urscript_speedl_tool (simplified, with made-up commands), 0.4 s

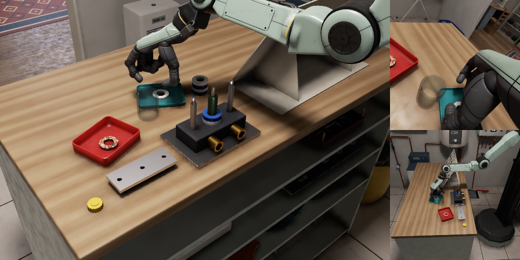R -96 561 898, -6 99 -16, -93 0 36, 33, tips 21 21 133, 21 93 136, 8 52 90, -13 48 80. Camera 628, 1 62 79, 100 -2 0

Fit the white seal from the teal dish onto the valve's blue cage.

speedl(in_tool([-0.099, -0.009, 0.051, -0.07, 0.08, 0.35]), a=5)
rq_move(189)
set_thumb([0.002, 0.004, -0.008])
set_index([0.002, -0.010, -0.017])
set_middle([0.000, 0.000, 0.000])
set_ring([0.000, 0.000, 0.000])
